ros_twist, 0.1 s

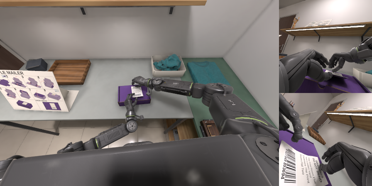R 562 -13 88, 29 41 -86, 50 71 50, 13, tips 13 27 104, 18 52 105, 3 53 105, -11 53 102, -23 55 92. L 451 -6 103, 83 -48 -29, -55 -58 -60, 20, tips 13 -23 105, 20 -56 105, 5 -55 105, -8 -34 56, -17 -33 50. Base. Head -6 57. Camera 121 -7 663, 54 -5 -84, -10 -100 0

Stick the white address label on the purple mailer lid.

right_twist: {linear: {x: 0.000, y: 0.000, z: 0.000}, angular: {x: 0.00, y: 0.00, z: 0.00}}
right_gripper: {position: 0.033}
right_thumb: {thumb_x: 0.000, thumb_y: 0.000, thumb_z: 0.000}
right_index: {index_x: 0.000, index_y: 0.000, index_z: 0.000}
right_middle: {middle_x: 0.000, middle_y: 0.000, middle_z: 0.000}
right_ring: {ring_x: 0.000, ring_y: 0.000, ring_z: 0.000}
right_little: {little_x: 0.000, little_y: 0.000, little_z: 0.000}
left_twist: {linear: {x: -0.011, y: 0.069, z: 0.022}, angular: {x: 0.54, y: 0.12, z: -0.09}}
left_gripper: {position: 0.020}
left_thumb: {thumb_x: 0.000, thumb_y: 0.000, thumb_z: 0.000}
left_index: {index_x: 0.000, index_y: 0.000, index_z: 0.000}
left_middle: {middle_x: 0.000, middle_y: 0.000, middle_z: 0.000}
left_ring: {ring_x: 0.000, ring_y: 0.000, ring_z: 0.000}
left_little: {little_x: 0.000, little_y: 0.000, little_z: 0.000}
cmd_vel: {linear: {x: 0.000, y: 0.000}, angular: {z: 0.00}}
head: {pan: 0.00, tilt: 0.00}
